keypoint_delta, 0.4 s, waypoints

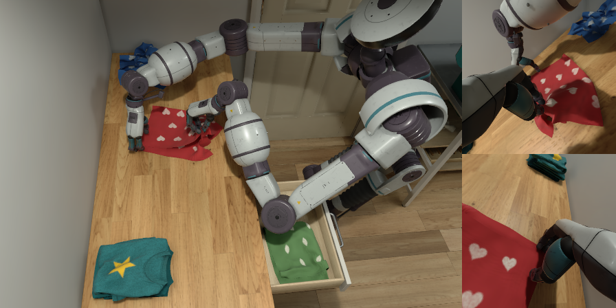R -299 1190 986, 5 97 22, -21 23 -95, 56, tips 21 19 153, 30 95 154, 6 96 154. L -61 1101 982, -1 100 0, 99 1 -10, 0, tips 19 -45 153, 30 -62 155, 6 -62 154. Base. Camera 2019, 4 79 61, 100 -5 0

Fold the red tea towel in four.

R500507500501497508499502500t500500500i500506501m500500500 L505496501500500500500500500t503495499i500505498m500501500 B500500500
